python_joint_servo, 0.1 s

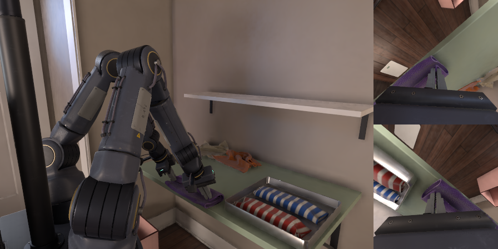R joints -53 51 -38 116 -44 2 25, 491 -63 38, 49 0 -87, -61 71 -34, 3. L joints -43 46 -42 121 -36 -5 4, 490 145 36, 50 0 -87, 61 71 35, 3. Torso joints 460. Base. Camera -93 -622 489, 64 74 -22, 76 -65 -1
right.servo_j([-0.917, 0.896, -0.668, 2.017, -0.765, 0.041, 0.429])
right.gripper.move(0.003)
left.servo_j([-0.756, 0.803, -0.730, 2.105, -0.628, -0.079, 0.075])
left.gripper.move(0.003)
torso.move(0.460)
base.move(0.000, 0.000, 0.000)

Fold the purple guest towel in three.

right.servo_j([-0.925, 0.903, -0.677, 2.017, -0.763, 0.034, 0.432])
right.gripper.move(0.024)
left.servo_j([-0.754, 0.801, -0.729, 2.105, -0.629, -0.077, 0.074])
left.gripper.move(0.024)
